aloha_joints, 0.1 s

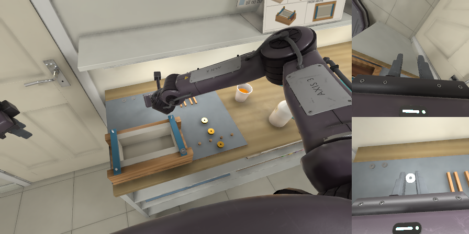R joints 90 23 -123 88 -27 -43 -39, 661 -77 96, 78 4 -62, 4 -100 -1, 20. L joints 110 63 -112 95 -77 3 62, 527 360 200, 17 0 -99, 85 51 14, 32. Torso joints 816. Base. Head -16 54. Camera 127 -19 657, 56 -16 -81, -28 -96 0
[1.916, 1.098, -1.947, 1.666, -1.341, 0.061, 1.091, 0.29, 1.576, 0.398, -2.146, 1.531, -0.478, -0.751, -0.672, 0.18, 0.816, 0.000, 0.000, 0.000, -0.280, 0.939]

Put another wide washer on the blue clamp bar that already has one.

[1.916, 1.097, -1.947, 1.664, -1.341, 0.061, 1.091, 0.29, 1.634, 0.520, -2.092, 1.745, -0.622, -0.811, -0.599, 0.16, 0.816, 0.000, 0.000, 0.000, -0.280, 0.939]
